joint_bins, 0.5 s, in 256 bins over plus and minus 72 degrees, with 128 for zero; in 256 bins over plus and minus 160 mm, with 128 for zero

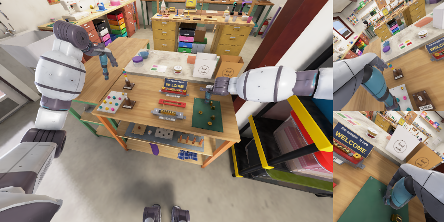R joints 111 47 -123 100 -137 50 -92, 766 -260 874, -1 -1 -100, 99 -16 -1, 10, tips 21 37 153, 23 79 155, 9 54 93. L joints 57 38 -10 103 38 -96 16, 763 381 1098, 0 0 -100, -100 0 0, 119, tips 21 13 152, 30 -130 154, 6 -130 154. Torso joints 513. Base. Camera 167 4 1478, 62 4 -79, 6 -100 0

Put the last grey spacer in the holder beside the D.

128 128 128 128 128 128 128 0 128 133 127 129 121 127 128 128 127 128 128 128 128 128 128 128 255 128 128 128 128 128 128 128 128 128 128 128 128 128
